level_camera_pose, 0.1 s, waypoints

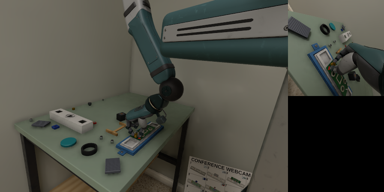R -9 296 511, 5 97 22, -95 -2 30, 3, tips 14 33 124, 16 57 124, 6 44 71. Base. Camera 1133, 2 26 96, 100 -8 0
R498574378505597522405498530003t500500500i500500500m500500500 B500500500

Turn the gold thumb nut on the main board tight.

R498574378495600497426498567000t502509498i500493498m500500497 B500500501
